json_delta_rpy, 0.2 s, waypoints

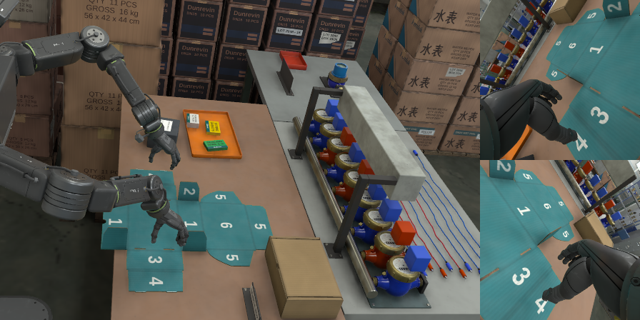R 578 -182 946, -11 -13 -99, 97 22 -14, 60, tips 13 3 105, 18 76 105, 3 76 105, -11 76 102, -23 77 91. L 575 193 946, -11 14 -98, -97 21 14, 61, tips 13 -3 104, 18 -76 105, 3 -76 105, -11 -76 103, -23 -76 91. Base. Camera 424 -1370 2053, 21 81 -55, 97 -14 18

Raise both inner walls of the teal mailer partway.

{"right": {"position": {"x": -30.7, "y": -56.1, "z": -30.5}, "rotation": {"roll": -1.8, "pitch": 0.0, "yaw": -14.5}, "index": {"index_x": 0.1, "index_y": 0.1, "index_z": 0.1}, "middle": {"middle_x": 0.1, "middle_y": 0.7, "middle_z": 0.5}, "ring": {"ring_x": 0.0, "ring_y": 0.8, "ring_z": 0.1}, "little": {"little_x": -0.2, "little_y": 0.6, "little_z": 0.3}}, "left": {"position": {"x": -31.2, "y": 56.1, "z": -30.5}, "rotation": {"roll": 2.1, "pitch": 0.0, "yaw": 14.5}, "index": {"index_x": 0.0, "index_y": 0.1, "index_z": 0.0}, "ring": {"ring_x": 0.0, "ring_y": -0.1, "ring_z": 0.0}, "little": {"little_x": -0.1, "little_y": -0.7, "little_z": 0.1}}}
